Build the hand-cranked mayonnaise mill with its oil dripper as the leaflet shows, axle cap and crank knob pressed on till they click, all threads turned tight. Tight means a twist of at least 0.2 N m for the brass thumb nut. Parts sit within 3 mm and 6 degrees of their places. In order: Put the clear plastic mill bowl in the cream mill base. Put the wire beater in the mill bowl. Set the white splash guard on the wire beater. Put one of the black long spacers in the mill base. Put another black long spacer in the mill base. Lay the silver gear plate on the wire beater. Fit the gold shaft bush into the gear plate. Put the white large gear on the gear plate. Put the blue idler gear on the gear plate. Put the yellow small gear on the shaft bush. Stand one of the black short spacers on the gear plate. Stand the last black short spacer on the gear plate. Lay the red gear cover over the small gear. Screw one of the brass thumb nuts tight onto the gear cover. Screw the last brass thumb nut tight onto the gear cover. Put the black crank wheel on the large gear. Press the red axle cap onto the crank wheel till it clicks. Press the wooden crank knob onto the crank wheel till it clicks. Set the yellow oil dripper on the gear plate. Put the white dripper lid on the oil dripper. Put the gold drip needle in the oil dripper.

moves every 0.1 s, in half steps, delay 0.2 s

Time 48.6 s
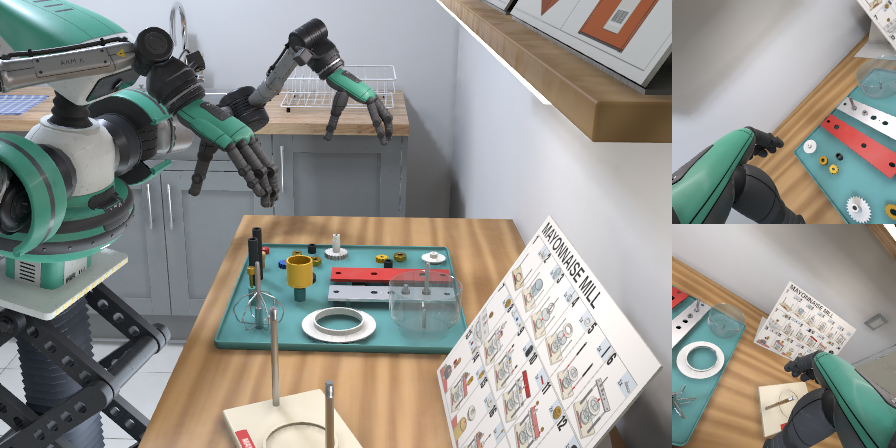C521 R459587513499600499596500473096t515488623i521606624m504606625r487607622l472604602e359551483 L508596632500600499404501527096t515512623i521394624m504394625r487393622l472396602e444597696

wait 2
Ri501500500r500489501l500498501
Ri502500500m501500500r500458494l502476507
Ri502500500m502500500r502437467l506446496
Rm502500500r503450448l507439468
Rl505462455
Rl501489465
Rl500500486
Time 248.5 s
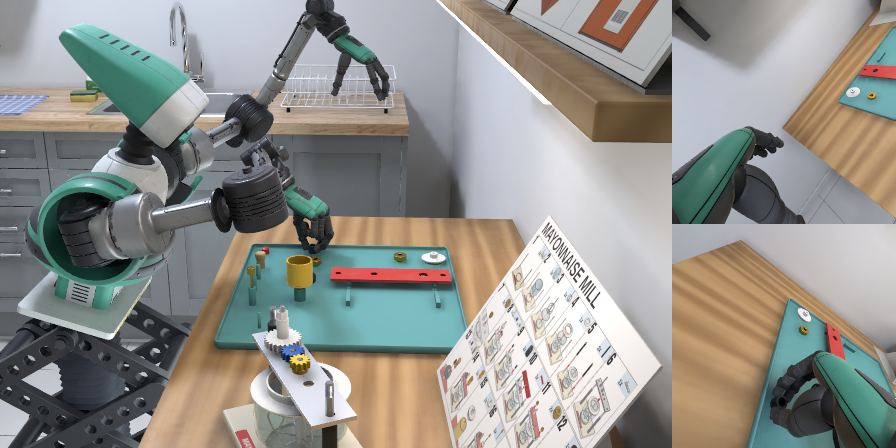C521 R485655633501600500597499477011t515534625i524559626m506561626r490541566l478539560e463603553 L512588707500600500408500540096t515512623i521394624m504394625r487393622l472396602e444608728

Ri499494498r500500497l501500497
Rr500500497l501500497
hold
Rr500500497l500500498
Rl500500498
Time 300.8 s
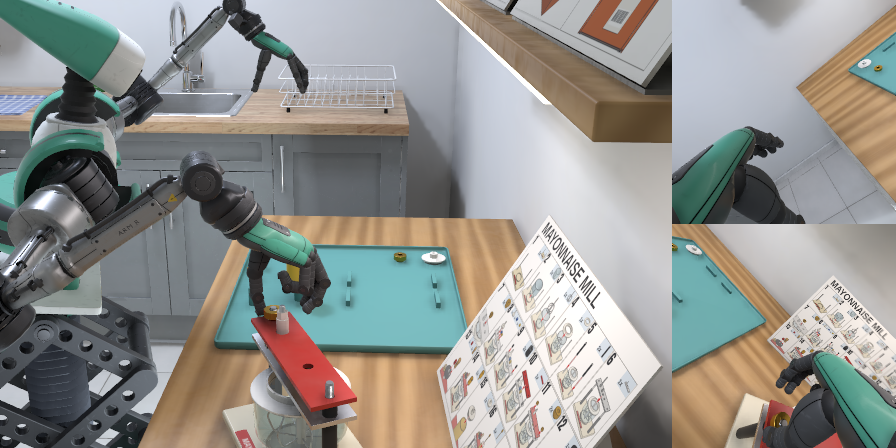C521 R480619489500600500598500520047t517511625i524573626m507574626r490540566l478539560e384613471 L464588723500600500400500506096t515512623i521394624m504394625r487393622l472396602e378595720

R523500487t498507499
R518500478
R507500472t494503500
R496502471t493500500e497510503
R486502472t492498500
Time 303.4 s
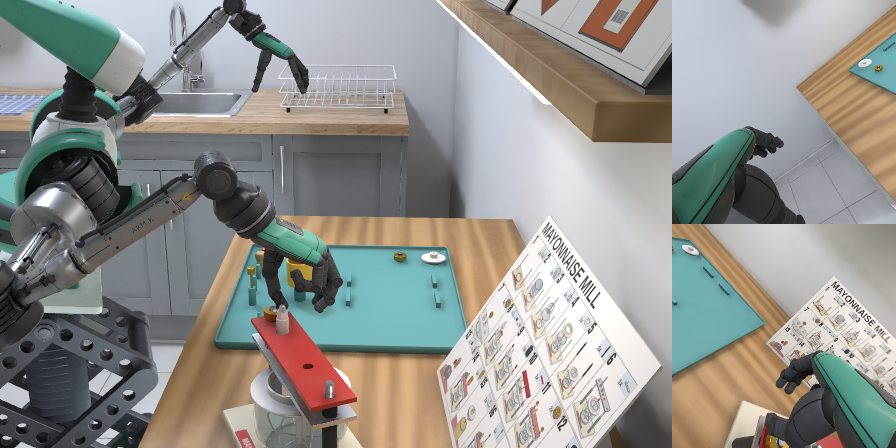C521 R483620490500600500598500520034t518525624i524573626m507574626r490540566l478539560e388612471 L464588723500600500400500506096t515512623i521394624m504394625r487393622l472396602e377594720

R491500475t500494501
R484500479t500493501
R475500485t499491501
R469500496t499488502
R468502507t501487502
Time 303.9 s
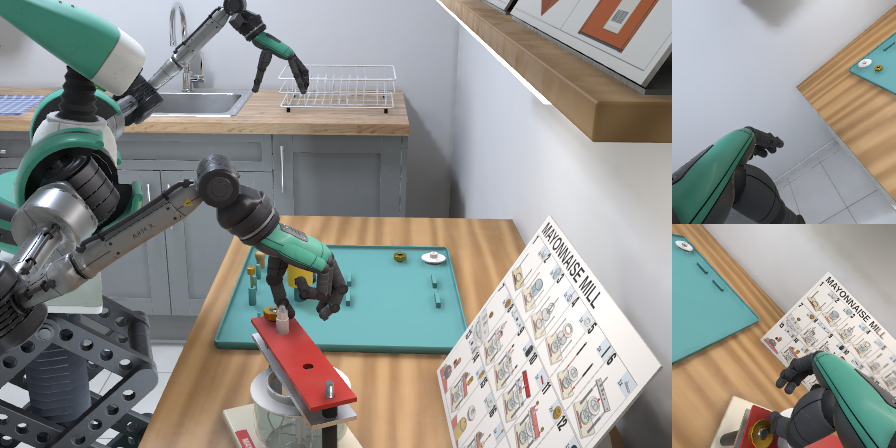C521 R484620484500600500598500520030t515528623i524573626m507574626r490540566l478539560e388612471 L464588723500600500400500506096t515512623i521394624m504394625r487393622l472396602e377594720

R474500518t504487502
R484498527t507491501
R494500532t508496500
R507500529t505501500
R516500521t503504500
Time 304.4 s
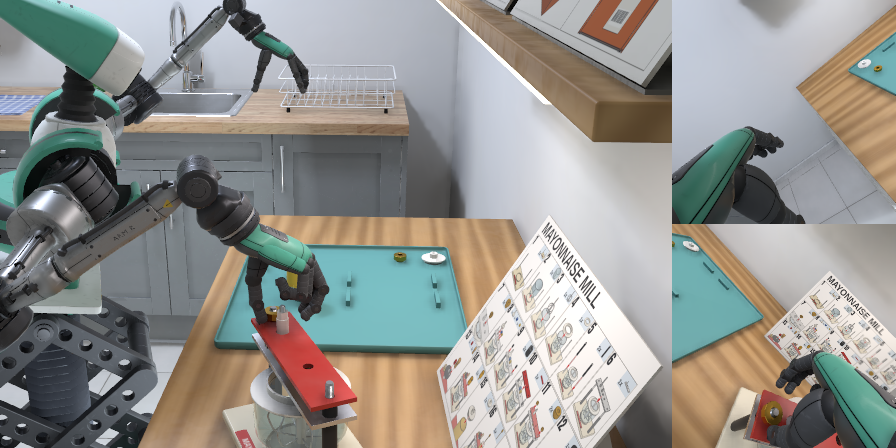C521 R478620485500600500598500520046t513513625i524573626m507574626r490540566l478539560e383614472 L464588723500600500400500506096t515512623i521394624m504394625r487393622l472396602e377594720

R522500513t499506500
R527500503t497508499e523496496
R526498493t496508499
R522498483t495507499
R514500474t493506499
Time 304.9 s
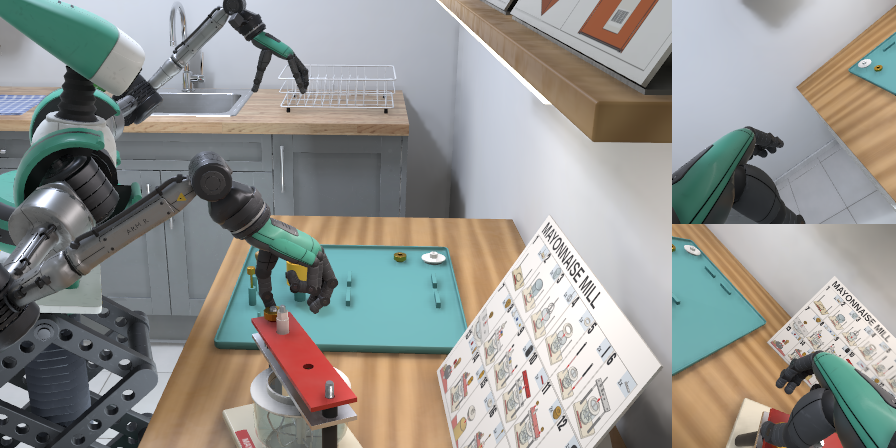C521 R482620490500600500598500520043t519515625i524573626m507574626r490540566l478539560e387612471 L464588723500600500400500506096t515512623i521394624m504394625r487393622l472396602e377594720

R503502468t492503499
R490502471t494500500
R480500478t496496500
R475500487
R473500497t500493501
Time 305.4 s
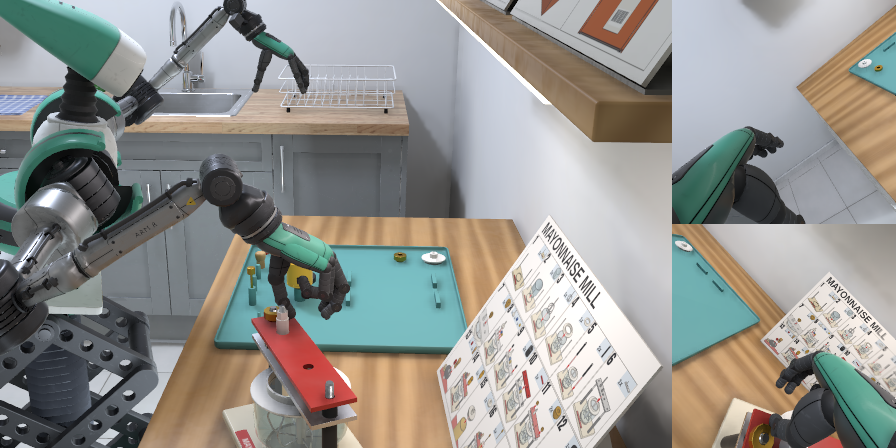C521 R485620485500600500598500520033t514526623i524573626m507574626r490540566l478539560e388611471 L464588723500600500400500506096t515512623i521394624m504394625r487393622l472396602e378594720

R474498507t502493502
R478498517t504493502
R483500520t507493502e493512504
Rt510494501
R497498511t512498501
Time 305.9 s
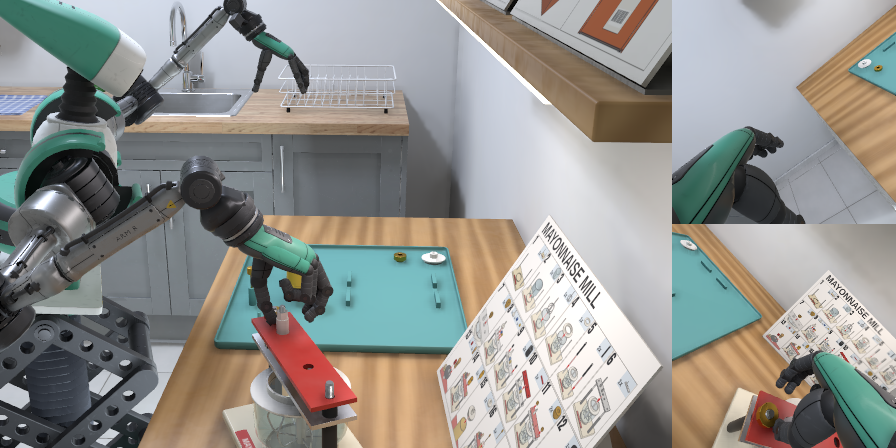C521 R480620483500600500598500520035t507523624i524573626m507574626r490540566l478539560e384613471 L464588723500600500400500506096t515512623i521394624m504394625r487393622l472396602e378594720

Rt509502500
Rt507505500
R493500498t500506499i499498500m499498499
R479500495t497512498i499496499m499495498r500501498l501500498
R476500494500480500500t497517497i499493499m500493498r500500497l501500497
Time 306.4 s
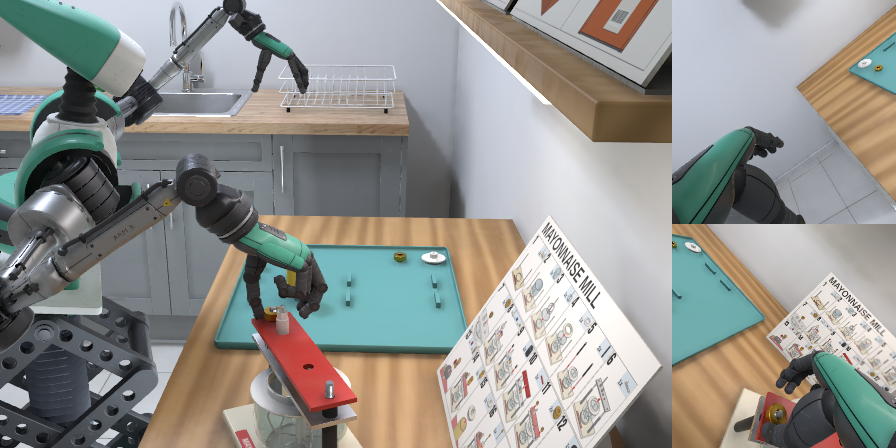C521 R478620486500600500598500520044t519514625i524573626m507574626r490540566l478539560e383615472 L464588723500600500400500506096t515512623i521394624m504394625r487393622l472396602e378595720

R486498496500442500500t499517496i499492498m500492498r500500497
R496498498499414501500i500493499m500494499r500500497l501500497e539496492
R501500499500404500500t498493502i501505501m500505502r500500502l500500502
R504500499500402500500t497490502i501507501m500507502r500500502l500500502
R503500500500400500500t496489502i501507501m500507502l500500503
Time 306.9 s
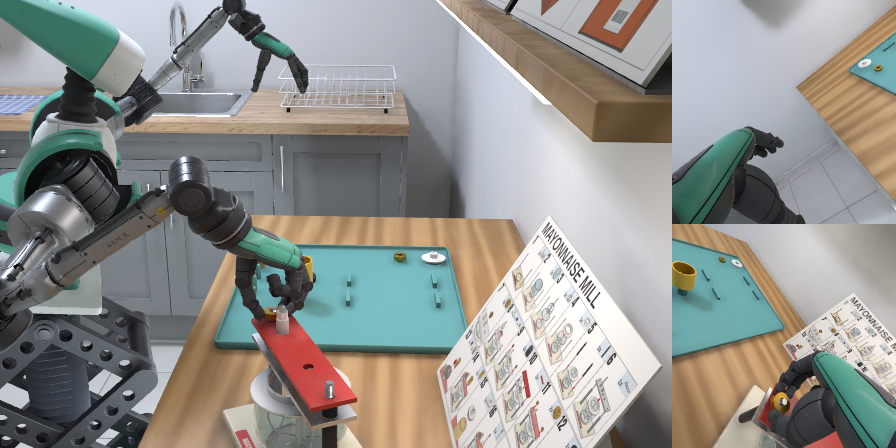C521 R474620485500600500590500544021t517530623i523565624m506566623r490540563l479539557e384615472 L464588723500600500400500506096t515512623i521394624m504394625r487393622l472396602e378595720

R501498501500422500500t499497500i500502500m500502500r500500502e557476495
R500498500500460500500l500500501
Rt500502500
hold
Rt500501500
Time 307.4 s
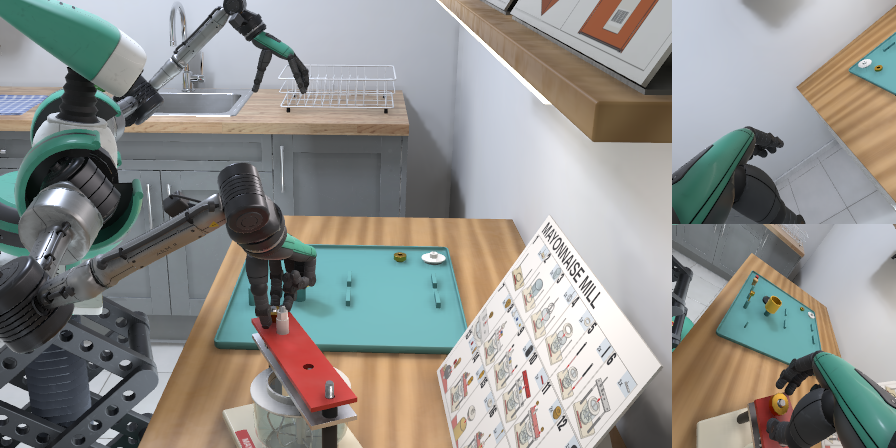C521 R475620485500600501533499594037t515520624i524572625m506572625r490540565l479539559e397610470 L464588723500600500400500506096t515512623i521394624m504394625r487393622l472396602e378595720

Rt500505500i500496500m500495500
R500500500500504500500
R500500500500506500500t500505500i500496500m500495500
R500500500500506500500t500505500i500496500m500495500
R500500500500524500500t500505500i500496500m500495500
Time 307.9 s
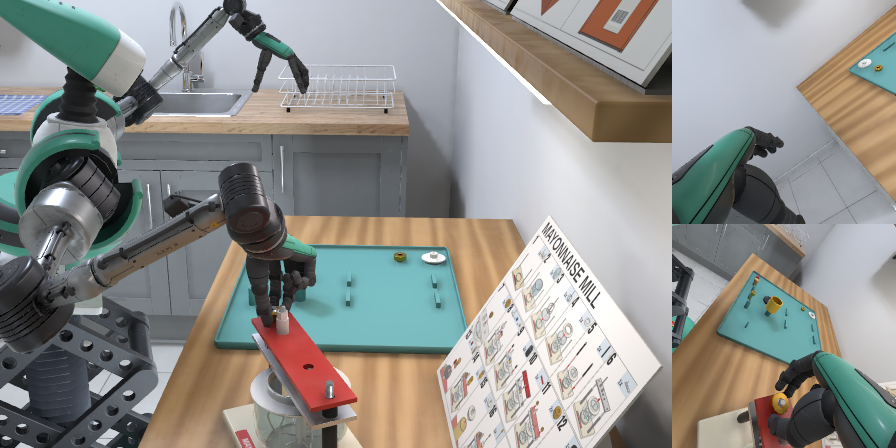C521 R475620485500600500534500594027t515526624i524568625m506567625r490540566l479539560e397610470 L464588723500600500400500506096t515512623i521394624m504394625r487393622l472396602e378595720

R499500501500558500500t500499500i500496500m500495500
R499500501500584500500t500499500i500496500m500495500e443530508
R499500501500594500500t502503499i500501500m500499499
R497500500501596499500t502511498i499498499m500496498r500501499l500500499
R499500499501596499500t502518495i499494498m500493496r500500497l500500497e448514511
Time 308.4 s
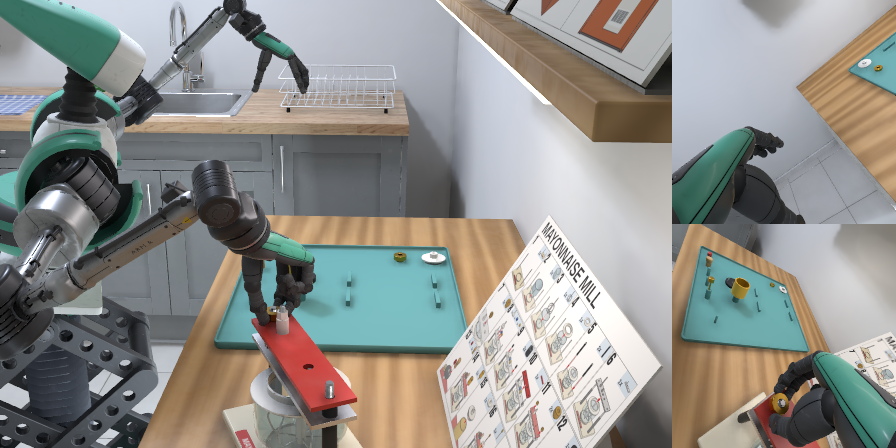C521 R475620485500600500570500571022t514526625i524563625m506563626r490540566l479539560e390613471 L464588723500600500400500506096t515512623i521394624m504394625r487393622l472396602e378595720

R499498501501596499500t503521494i498490497m500490496l501500497
R500498503501596499500r500500497e474496504
R500498503500576500500t506519494m499489496r500500497l501501498
R501498501500542500500l500500498
Rt509519494r500500497l500500498
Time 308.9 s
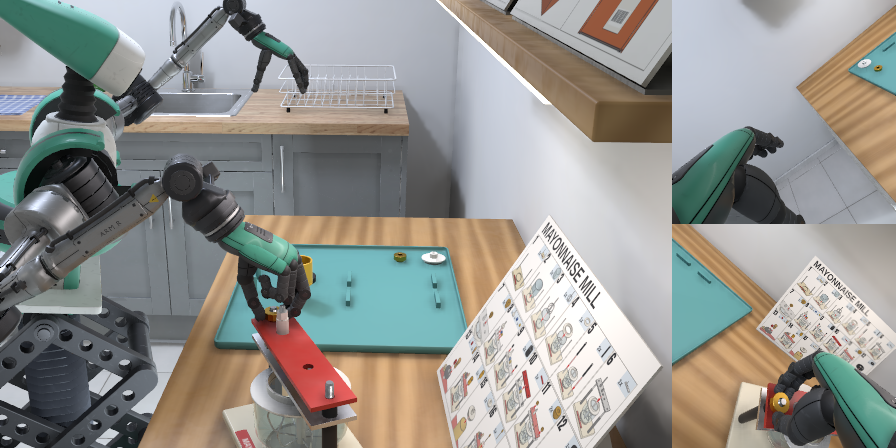C521 R474620485500600500600500496018t511530624i523563625m507563625r491540562l479539557e379615473 L464588723500600500400500506096t515512623i521394624m504394625r487393622l472396602e377594720

Rr500500497l500500498
hold
R499498501500498500500t504510498i499496499m500495498r500500499
R499498501500496500500t499500500i500499500m500499500r500500502l500500501
R499500501500496500500t500499500i500501500m500501500
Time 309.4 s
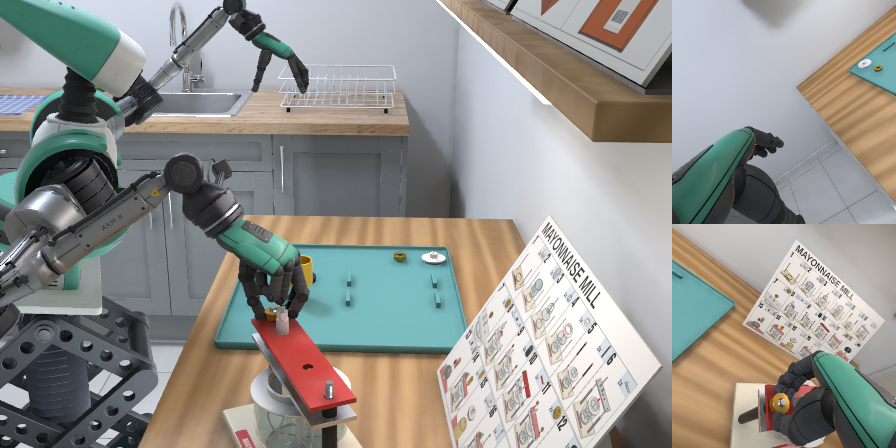C521 R474620485500600500599500485018t511530624i523562625m506562625r491540559l479540553e379614473 L464588723500600500400500506096t515512623i521394624m504394625r487393622l472396602e378595720

R500500500500496500500t500498500i500501500m500501500
R500500500500476500500t501498500i500502500m500502500
R500500500499442501500t501498500i500503500m500503500e508512500
R499500499499416499500t502496500i500505500m500506499r500500502l500500502
R501500499499406499500t503497500i500505500r500500503
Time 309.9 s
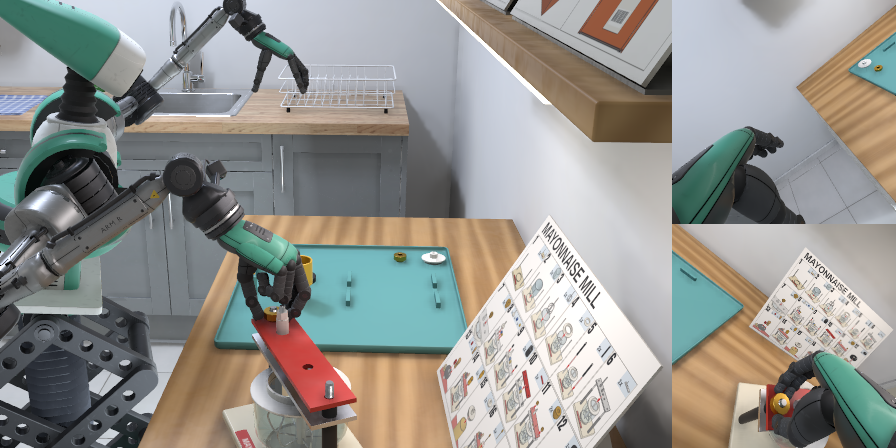C521 R474620485500600500600500498023t510527624i523565625m506565626r491540561l479540555e379614473 L464588723500600500400500506096t515512623i521394624m504394625r487393622l472396602e378595720

R500500497500404500500t503498500i500503500m500503500r499501503e543496491
R500500500500404500500t503499500r499500503l500500502
R500500500500404500500t502500500
R500500500499404501500m500499500r500500502l500500502e567472491
R501500499500426500500
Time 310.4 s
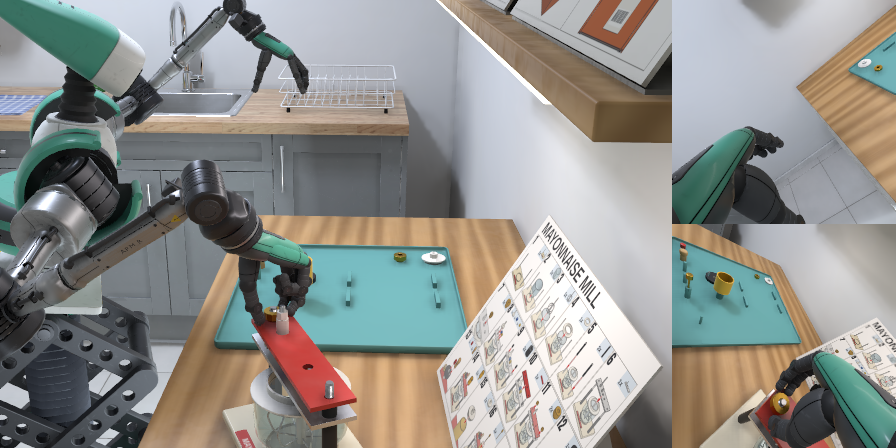C521 R474620485500600500568500573032t514524624i523570625m506571625r490540565l478540557e387614471 L464588723500600500400500506096t515512623i521394624m504394625r487393622l472396602e377595720

R501498499500462500500
hold
Rl501499501
hold
Rt500504500i500496500m500495500
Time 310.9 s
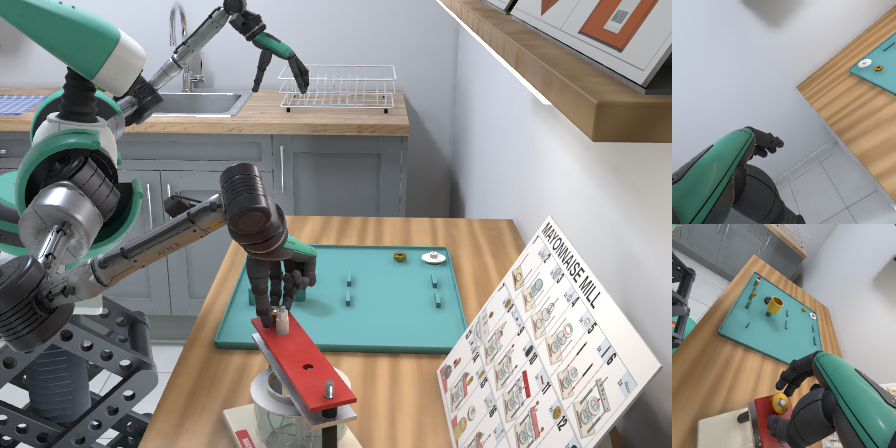C521 R475620485500600500532500595031t515524624i523570625m506570625r490540566l478540559e398609470 L464588723500600500400500506096t515512623i521394624m504394625r487393622l472396602e377594720

R500500500500504500500
Rt500504500i500496500m500495500
R500500500500506500500t500504500i500496500m500495500
R500500500500506500500t500499500i500496500m500495500
R500500500500506500500i500496500m500500499
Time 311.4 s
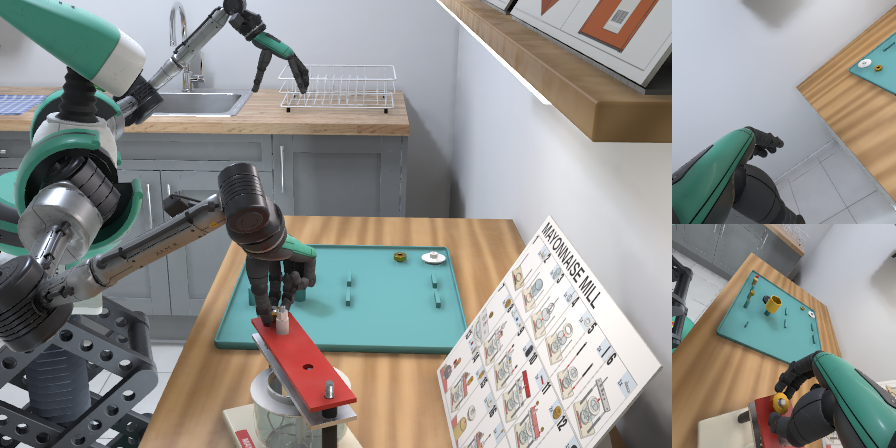C521 R474620485500600500534500594023t515527624i523565625m506565626r490540566l479539560e397610470 L464588723500600500400500506096t515512623i521394624m504394625r487393622l472396602e377594720

R499500499500510500500t500507498i500498499m500496498
R499500499500520500500t502521494i499492497m499490495r500500498l500501498
R499500499500526500500t502526492i498489496m499487495r500500497l501500497
R500498500500528500500t503524492l501500497
R500498500500528500500i498488496m500487495r500500497l501500497
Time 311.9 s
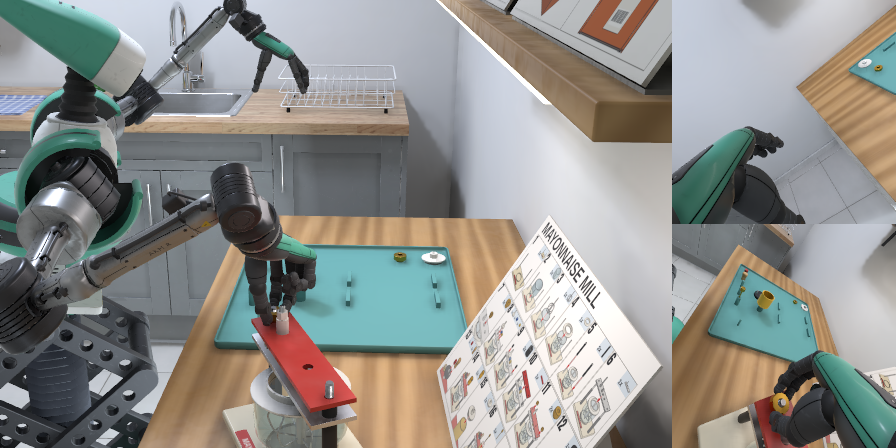C521 R475620485500600500545500589018t515529624i524563625m506563625r490540565l479539559e395610470 L464588723500600500400500506096t515512623i521394624m504394625r487393622l472396602e377594720

R500498500499528499500t505526490i498487495m500486494r500500497
R500498500500530500500t507529488i497485495m500484493r500500497l500500498
R500498500501530499500t508532486i497485494m499483491r500500497l500500498
R500498500501528499500l500500498e484510503
R501498499500528500500t510532486r500501497l500501498
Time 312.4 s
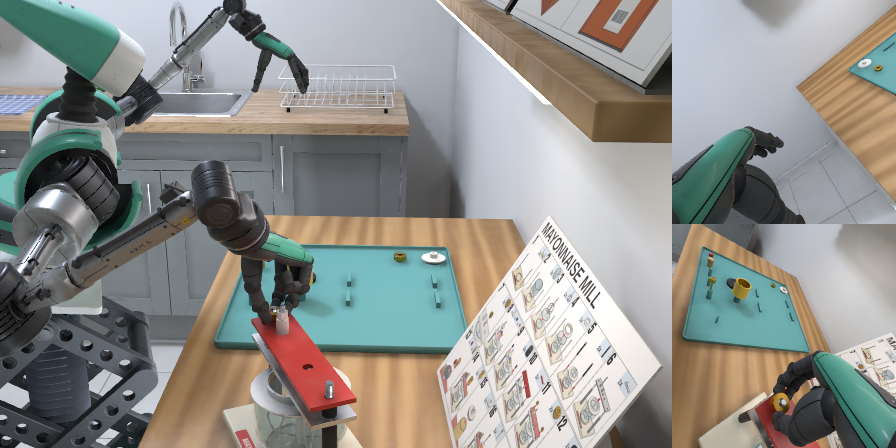C521 R474620485500600500566500576017t511531624i525561625m506563625r490540561l479539555e390612471 L464588723500600500400500506096t515512623i521394624m504394625r487393622l472396602e377594720

R503498500500528500500i496485494m500483492
R503498500500530500500
R500498500500530500500t511532486r500501499l500501499
R501498499500530500500e487506504
R501498499499522499500
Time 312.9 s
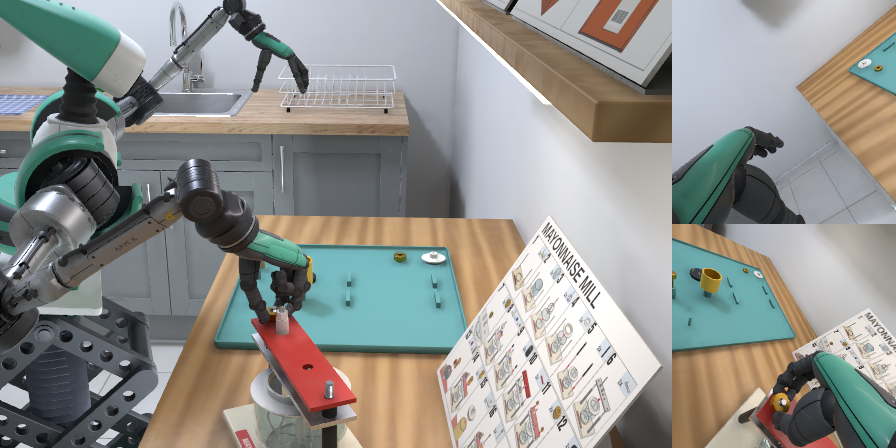C521 R474620485500600500582500557016t511531623i525561625m505562625r490541557l479540552e385614471 L464588723500600500400500506096t515512623i521394624m504394625r487393622l472396602e378595720

R501498499499512499500t513532486i496484494r499501499l500501499
hold
hold
hold
R499498501500498500500t507517495i498491497m500492497
R499498501500496500500t499500500i500499500m500500501
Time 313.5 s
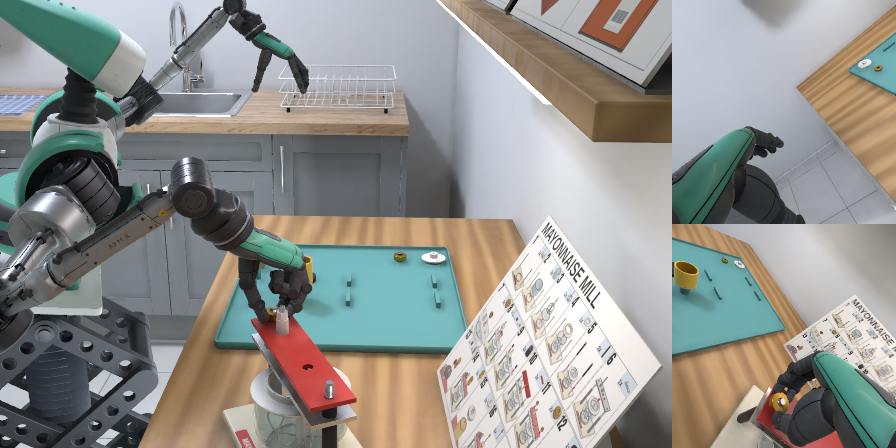C521 R475620485500600500589500546016t511531624i525562625m505561624r490542556l478542551e383615472 L464588723500600500400500506096t515512623i521394624m504394625r487393622l472396602e378595720

R499500501500496500500t500499500i500501500m500501500
R499500501500490500500t500499500i500502500m500502500
R500500500499458501500t501499499m500502499
R500500500499422501500t501498500i500502500m500502500e551488491
R501500499500402500500t502494500i499506500m500506500r500500503l500498503
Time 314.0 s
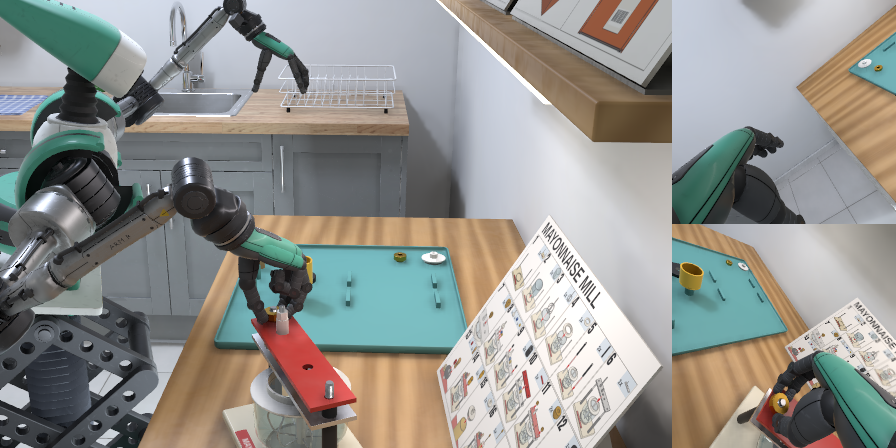C521 R474620485501600500586500550020t510528624i525564625m505563625r490542556l478542551e384615472 L464588723500600500400500506096t515512623i521394624m504394625r487393622l472396602e378595720

R501500499500404500500t503495501m501507500r500499504l500499503
R500500500500438500500t503497500i499503500m501505500r501497505l501498506
R499498501500474500500t502500500m501501500r500499506l501500504
Rl500500503
R500500500r500501503l500500502
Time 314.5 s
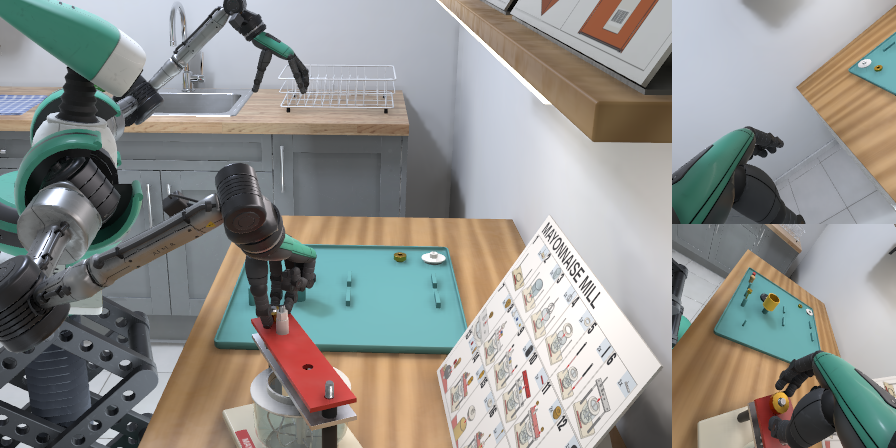C521 R475620485501600500534500594032t514523624i524570625m506570625r490540560l478540554e397609470 L464588723500600500400500506096t515512623i521394624m504394625r487393622l472396602e377595720

Rt501502500i500498500m500498500r500500502l501499503
R501500499500504500500t501504500i500496500m500496500l501499502
R500500500500506500500i500496500m500496500r500500501
R499498501500506500500t500503500i500496500m500496500
R499498501500506500500t500500501i500496500m500496500
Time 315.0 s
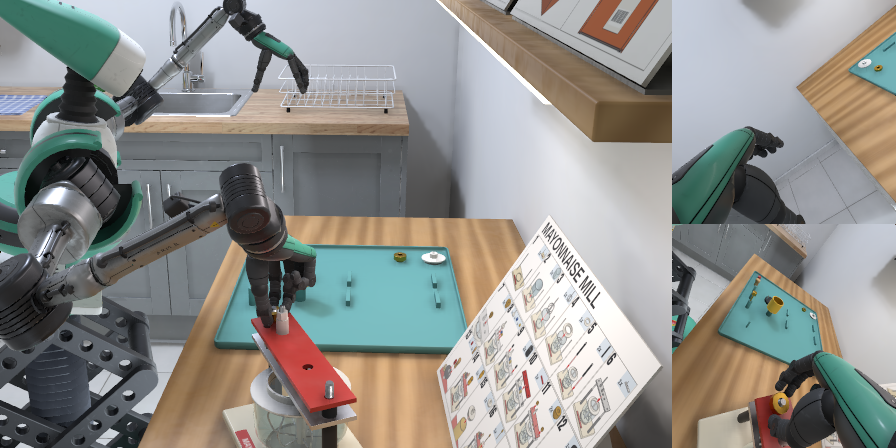C521 R475620485500600500532500595028t515525624i524568625m506568625r490540566l479539559e397609470 L464588723500600500400500506096t515512623i521394624m504394625r487393622l472396602e377595720

R500500500500506500500t500498500i500496500m500496500
R500500500500508500500i500495500m500495500
R499500499500514500500t501507499i499498499m500498499
R499500499500522500500t502521495i498492497m500493496r500500498l500500498
R499500499500528500500t504532488i498486494m499487493r500500497e484516503
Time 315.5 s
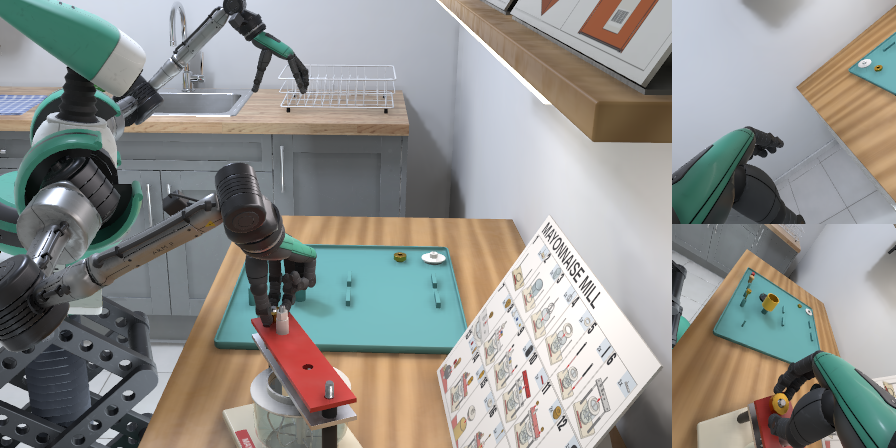C521 R475620485500600500538500593023t515525624i524562626m506562625r490540566l479539559e396609470 L464588723500600500400500506096t515512623i521394624m504394625r487393622l472396602e377595720

R500498500500528500500t504533486i498483493m499484492l501500497
R501498499500528500500t503525491i498487495m500487494r500500497
R501498499500528500500i497488496m500486494r500500497l501501498
R501498499500530500500t505528489i497487495m500484493r500500497l500500498
R501498499501530499500t507531487i497485495m499482492r500500497l500500498
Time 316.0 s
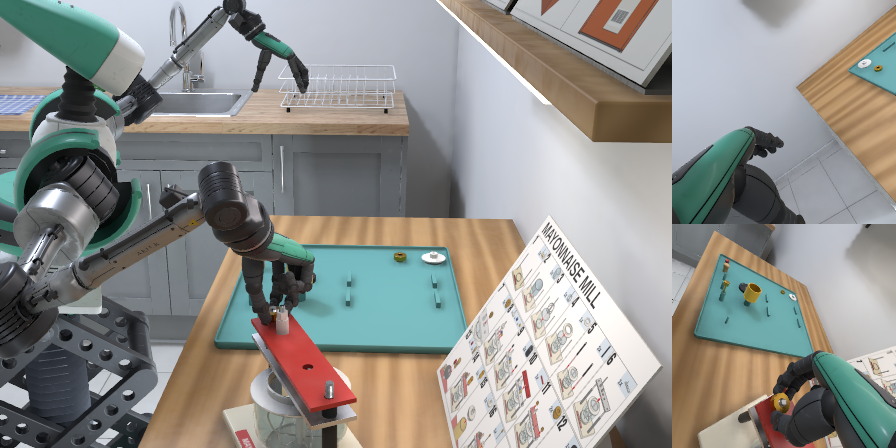C521 R474620485500600500557500582017t513530624i525561624m506563625r490540563l479539557e392612470 L464588723500600500400500506096t515512623i521394624m504394625r487393622l472396602e377594720

R501498499501528499500l500500498
R501498499500528500500t509531487m498481491r500501497l500501498
R501498499500530500500t511531487l500501498
R501498499500530500500
R501498499500530500500t513531487r499501499l500501499e487508504
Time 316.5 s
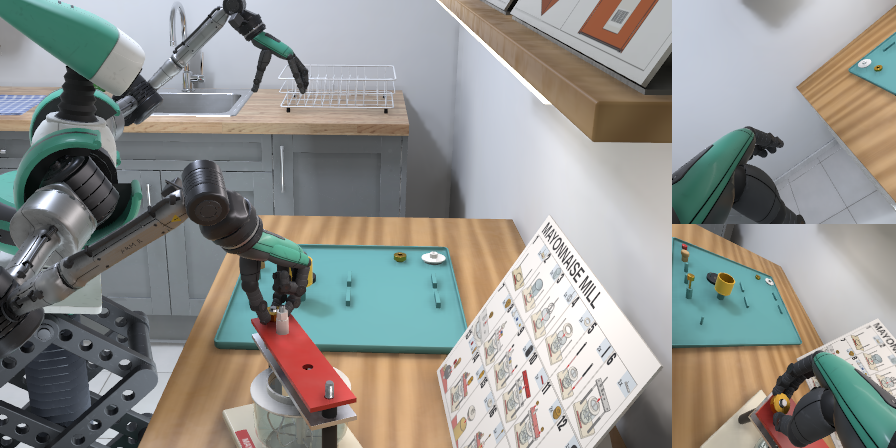C521 R474620485500600500576500565016t510530623i525559625m508564625r490540559l479540553e387614471 L464588723500600500400500506096t515512623i521394624m504394625r487393622l472396602e377594720

R503498497500528500500
R503498497499518499500
R503498497499508499500t514531486i496487494r500501499l500501499
hold
Rt515531486r500502499
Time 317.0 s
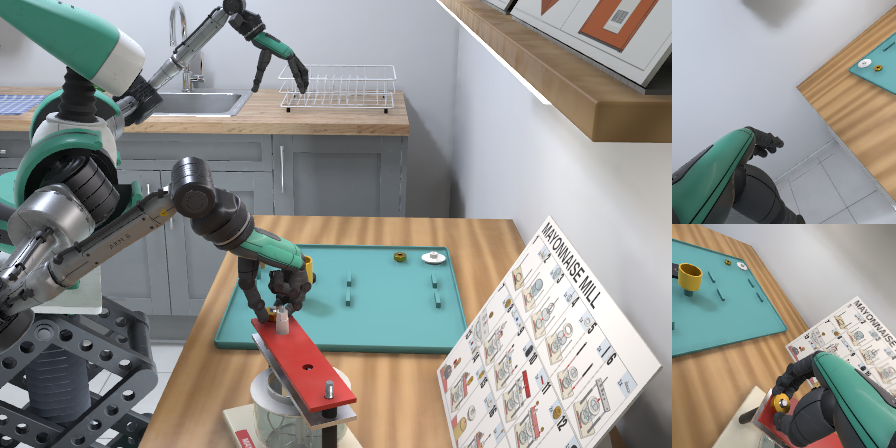C521 R474620485500600500588500547016t509531623i525559625m507563625r490541557l478541552e383615472 L464588723500600500400500506096t515512623i521394624m504394625r487393622l472396602e377594720

Rt512524492i497490496m498485493r500501500
Rt504508498i499496499m499495498r500499500
Rt499500500i500501500m501500500
Rt499499500m501502500
Rt500499500i499502500m501502500
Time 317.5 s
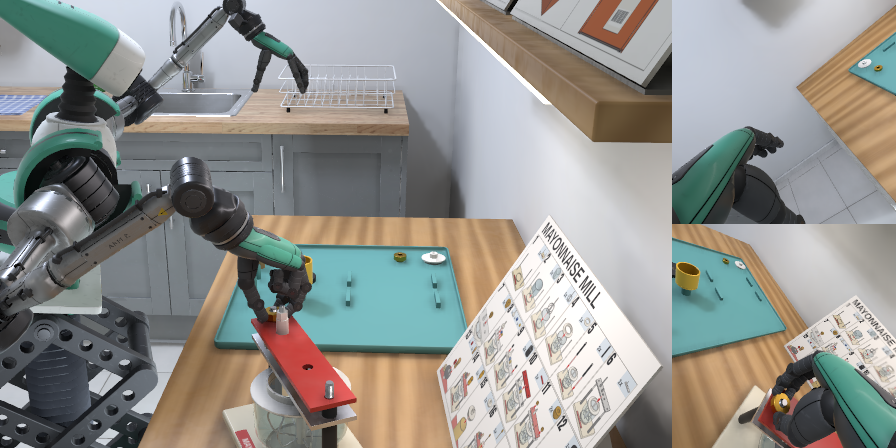C521 R474620485500600500589500546016t510530623i526559625m506563625r490543556l478542551e383615472 L464588723500600500400500506096t515512623i521394624m504394625r487393622l472396602e377594720

Rt500499500i499502500m500503500
R499500499t501496500i500506500m500506500r500500502l500499501
Rt504493500i500510500m500506500r500499504l501498503
Rt505494500i499509500r500501505l501498506
Rt504498500i498504500m499502500r500499506l500499503
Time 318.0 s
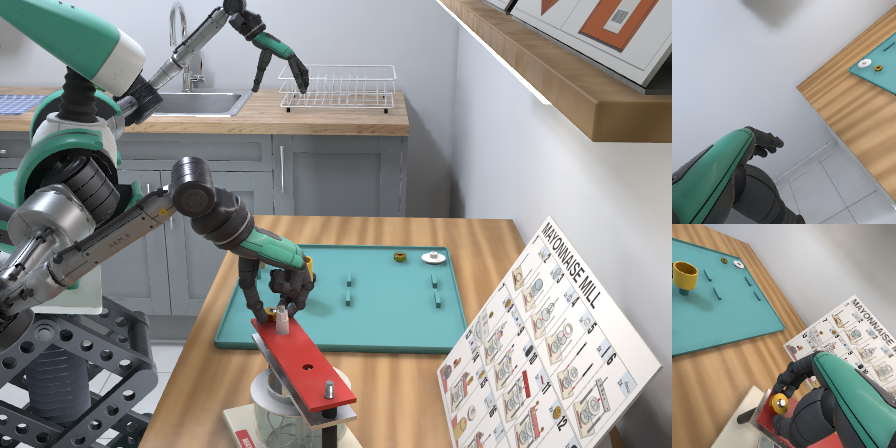C521 R475620485500600500589500546023t509527624i525563625m507566625r490542556l478542551e383615472 L464588723500600500400500506096t515512623i521394624m504394625r487393622l472396602e377594720

Rl500500502
Rr500498503l500500502
Rr500500502
Rr500500502
Rl500500502
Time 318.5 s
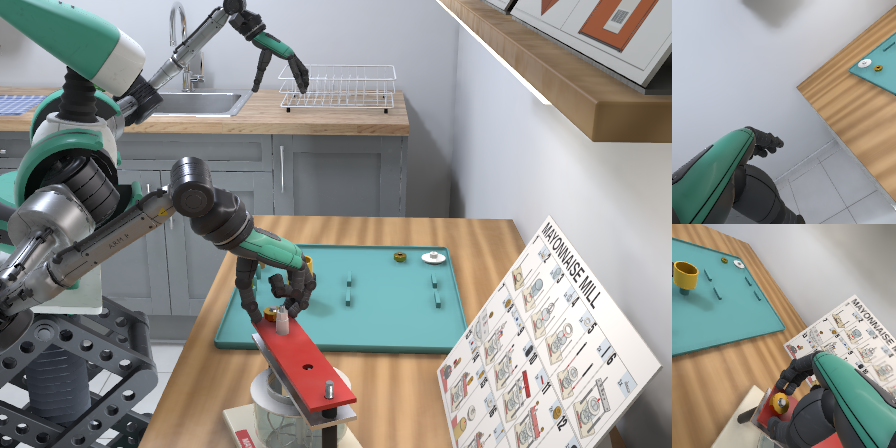C521 R474620485500600500589500546035t514522624i524572625m506572625r490540564l478540557e383615472 L464588723500600500400500506096t515512623i521394624m504394625r487393622l472396602e377594720

Rt501501500i500498500m500497500l501499502
R500500500500502500500t501504500i500496500m500495500
R501500499500504500500
R500500500500506500500i500496500m500495500
R500500500500506500500t500502500i500496500m500495500
R500500500500506500500t500502501m500495500
R500498500500506500500i500496500m500495500
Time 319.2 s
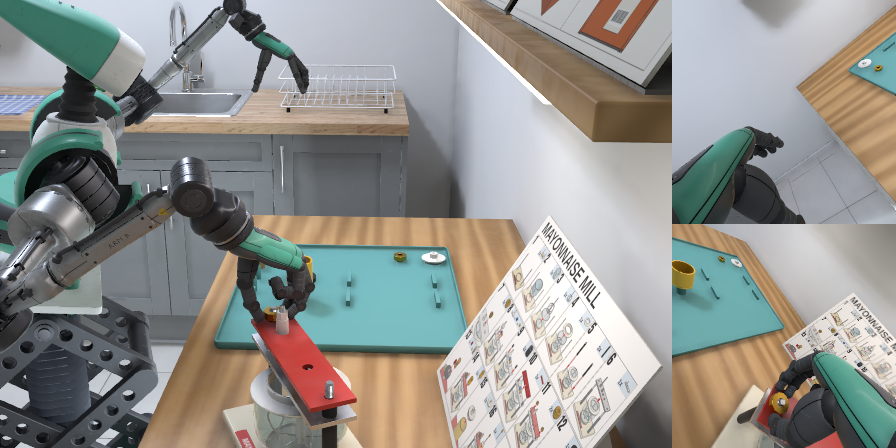C521 R475620485500600500590500544027t515525624i524568625m506567625r490540566l479539559e383615472 L464588723500600500400500506096t515512623i521394624m504394625r487393622l472396602e377594720

R500498500500506500500t500504500i500496500m500495500
R500500500500508500500t500499500m500500499
R499500499500514500500t501508498m500496498
R499500499500520500500t502522493i499493497m500490495r500501498l500500498
R499500501500524500500t504532488i498487495m499485493r500500497
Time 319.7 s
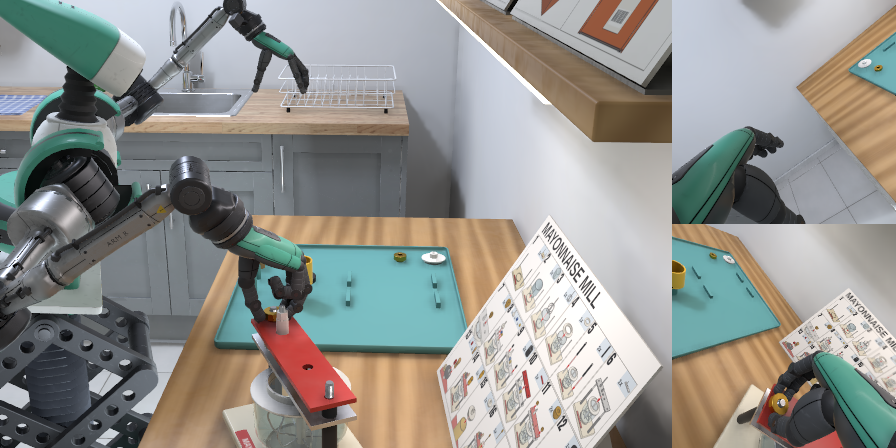C521 R475620485500600500592500539021t515526625i524563625m506562626r490540566l479539559e382615472 L464588723500600500400500506096t515512623i521394624m504394625r487393622l472396602e377594720

R500500500501526499500t503525491i498489496m499487494r500500497l501500497
R500498500501526499500t505526491m499486494r500500497e494504503
R500498500500526500500t508529489i497488495m500484493r500500497l501501498
R500500500500526500500t509532487i497486495m499482492r500500497l500500498
R500500500500526500500t510534486i497486495m499481491r500500497l500500498
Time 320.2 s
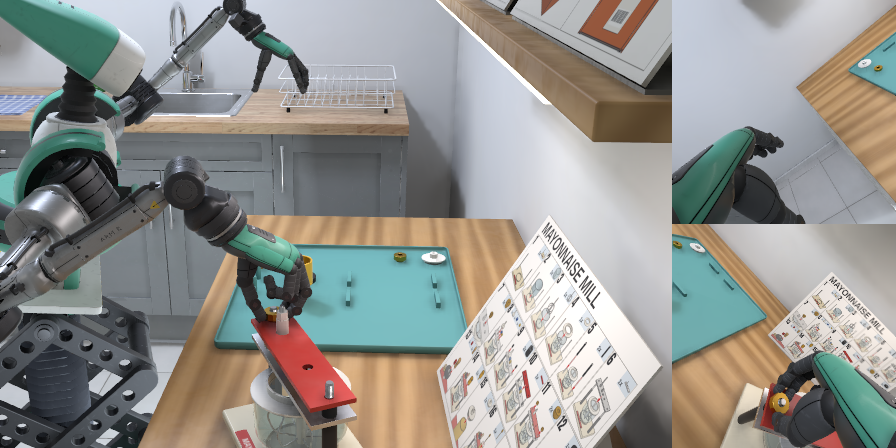C521 R474620485500600500598500519018t511530624i524562625m506562625r490540563l479539556e379615473 L464588723500600500400500506096t515512623i521394624m504394625r487393622l472396602e377594720

R499498499500526500500t511534486l500500498
R499500499500526500500r500501497l500501498
R499500499500526500500
R499500499500524500500
R500500497500516500500t509533485r499501499l500501499
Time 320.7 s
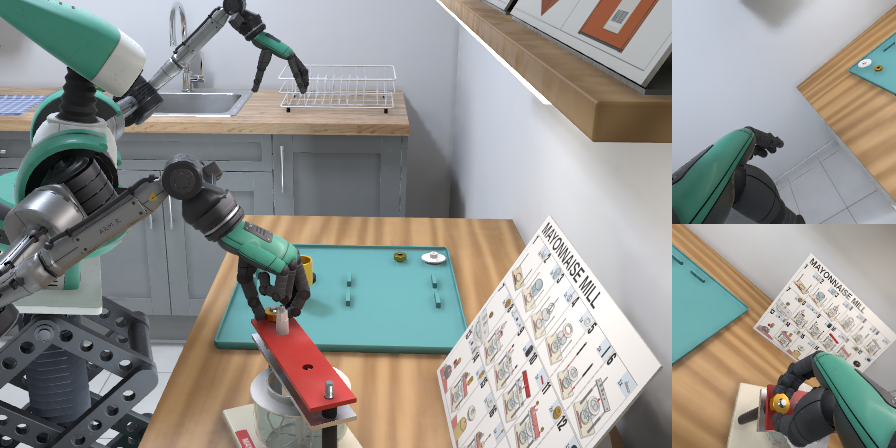C521 R474620485500600500600500499018t511529624i524561625m507563626r490540559l479540553e378614473 L464588723500600500400500506096t515512623i521394624m504394625r487393622l472396602e378595720

R500500497501508501500
hold
Rm497479490r500501499l500501499
Rt506525491i498491497m498484493
R499500496t502509498i499497499m500494498
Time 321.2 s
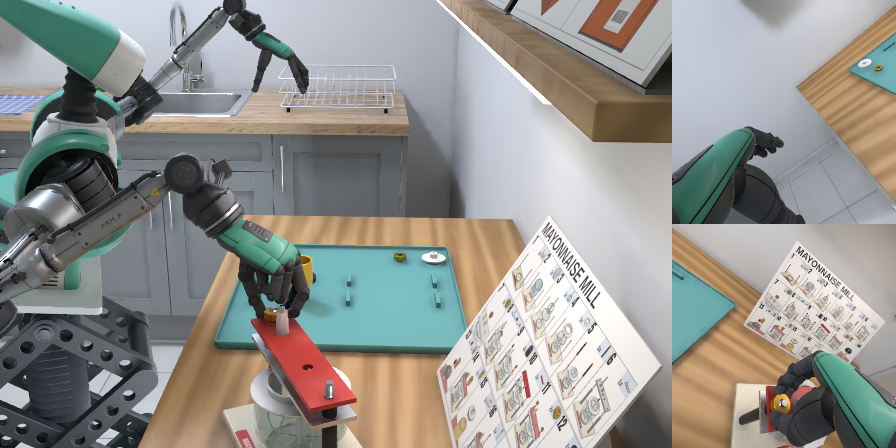C521 R475620485500600500599500485017t514530624i524560624m508563626r490541557l478541552e378613473 L464588723500600500400500506096t515512623i521394624m504394625r487393622l472396602e378595720

Rt499499500i500500499m504502500r500499501l500499501e503504500
Rt499498500i500500499m502502500
Rt499498500i500501500m502502500
Rt499498500i499501500m501503500
Rt499495500i499505500m501507500r500500501l501500501
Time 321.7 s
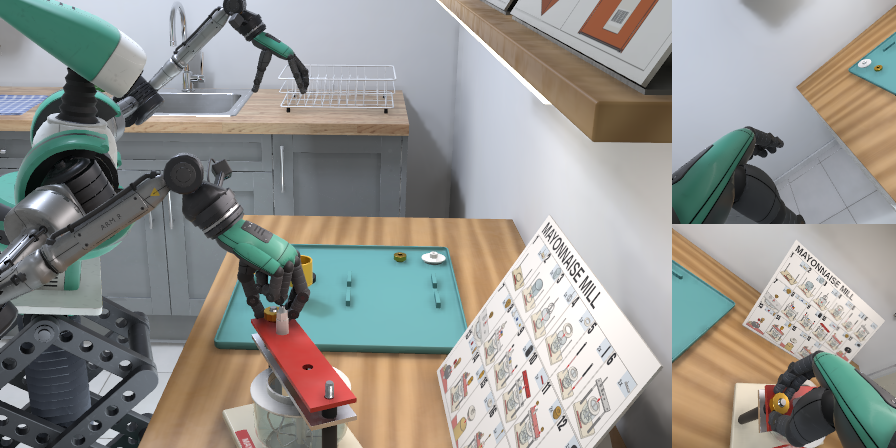C521 R475620485500600500599500485021t515528624i524563625m507564626r490541557l478541552e378613473 L464588723500600500400500506096t515512623i521394624m504394625r487393622l472396602e378595720

Rt500494500i499509501m500509500r500499504l501499504
Rt500496500i500510501m499506500
Ri500504500r500500506l500500503
Rm499501500l500500503
Rm499500500l500500502
